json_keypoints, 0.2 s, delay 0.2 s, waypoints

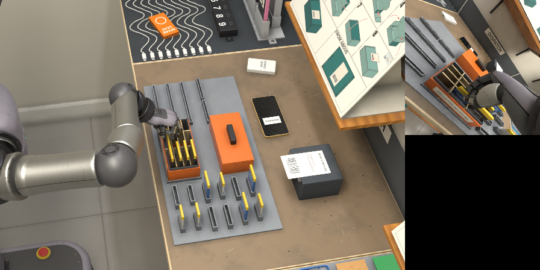R 481 50 88, 5 -1 -100, 100 -3 5, 7, tips 13 32 105, 18 52 106, 4 52 106, -9 32 49. Base. Camera 309 -1100 1433, 15 64 -76, 98 -20 3
{"arm": {"points": [474.6, 52.0, 207.7, 467.2, 50.7, 87.2, 494.3, 49.9, 88.6], "thumb": [12.6, 32.4, 104.9], "index": [18.4, 51.8, 105.5], "middle": [4.3, 52.4, 105.7], "ring": [-8.8, 32.0, 49.3]}, "base": [0.0, 0.0, 0.000]}

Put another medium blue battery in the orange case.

{"arm": {"points": [472.6, 42.1, 236.2, 465.8, 40.8, 115.6, 491.9, 40.0, 117.0], "thumb": [12.3, 33.0, 104.7], "index": [17.7, 51.8, 105.5], "middle": [3.6, 52.4, 105.7], "ring": [-8.9, 32.7, 48.7]}, "base": [0.2, 0.5, 0.000]}
